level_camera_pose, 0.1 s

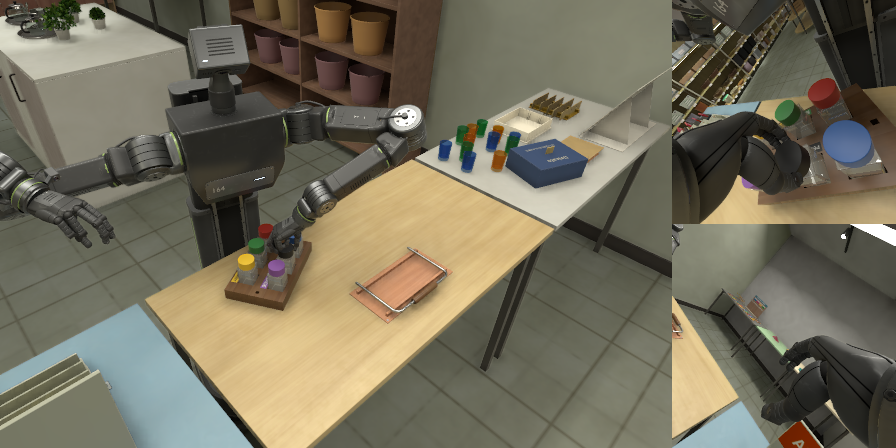R -428 558 659, 47 87 -18, 81 -50 -31, 55, tips 12 6 104, 20 73 105, 5 73 105, -8 34 55, -18 33 50. L -124 860 992, 0 100 0, 100 0 9, 37, tips 13 -15 104, 21 -64 105, 5 -64 105, -8 -34 53, -18 -33 49. Base. Camera 970, 1 61 79, 100 -2 0
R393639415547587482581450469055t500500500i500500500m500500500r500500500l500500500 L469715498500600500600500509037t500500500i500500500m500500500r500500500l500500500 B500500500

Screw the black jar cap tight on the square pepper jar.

R393639415547587482581450469054m500501500r500500499 L469715498500600500598500480022t502475493i498512498m500512496r500500498l501499499
